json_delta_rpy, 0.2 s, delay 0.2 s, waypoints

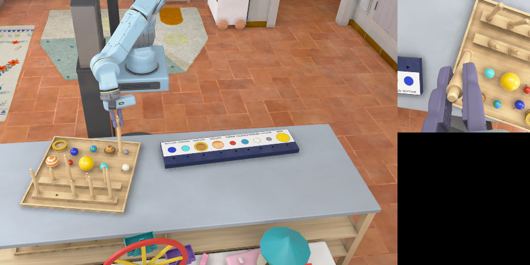R -49 -605 312, 12 -41 -90, -95 -31 1, 11. Camera 27 -1695 1199, 15 75 -65, 99 -15 5

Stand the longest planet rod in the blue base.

{"arm": {"position": {"x": 101.9, "y": 20.1, "z": -6.9}, "rotation": {"roll": 0.3, "pitch": -0.3, "yaw": 8.5}, "grip": 0.00}}
